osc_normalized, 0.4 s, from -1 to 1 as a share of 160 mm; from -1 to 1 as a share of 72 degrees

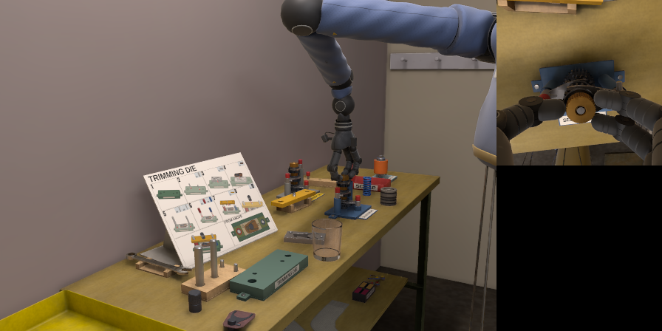R 450 -536 119, -2 -2 -100, -68 -73 3, 31, tips 0 -27 158, 15 26 160, -15 26 160. Base. Camera 791 1245 573, 0 -98 -22, -100 1 -3

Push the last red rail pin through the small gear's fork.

[0.009, -0.060, 0.181, -0.020, -0.023, 0.000, 0.61, 0.000, 0.034, 0.000, 0.000, -0.034, 0.000, 0.000, -0.034, 0.000, 0.000, 0.000, 0.000]
